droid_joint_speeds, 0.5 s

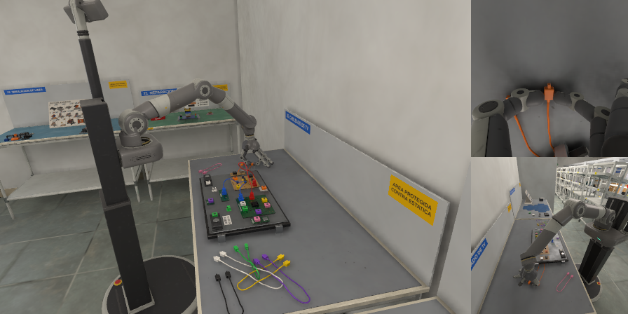R joints -3 68 3 67 -22 51 52, 747 47 4, 3 -5 -100, 58 -81 6, 13, tips 0 -20 157, 30 121 160, 0 16 160, -30 122 159. Torso joints 882. Base. Camera -149 -1444 739, 43 83 -36, 87 -48 -6

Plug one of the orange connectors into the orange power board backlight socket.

[0.00, 0.00, 0.00, 0.00, 0.00, 0.00, 0.00, 1.00, 0.000, 0.008, -0.002, 0.000, -0.028, 0.021, 0.000, -0.012, -0.005, 0.000, -0.024, 0.019, 0.000, 0.000, 0.000, 0.000]
